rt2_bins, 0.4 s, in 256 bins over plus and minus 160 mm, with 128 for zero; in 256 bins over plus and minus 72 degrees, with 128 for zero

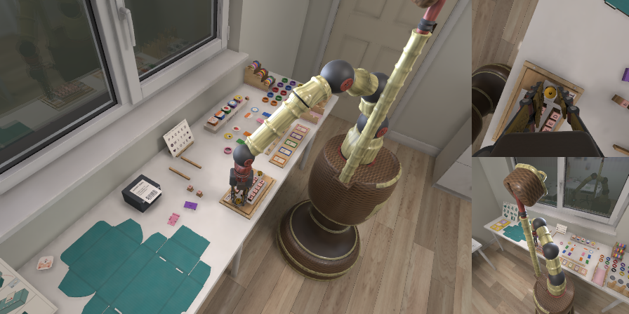R 208 601 54, 0 -1 -100, 67 74 -1, 29. Base. Camera -306 1141 1085, 50 -48 -72, -64 -77 7

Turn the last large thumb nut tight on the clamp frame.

0 128 128 128 129 129 211 198 128 128 128
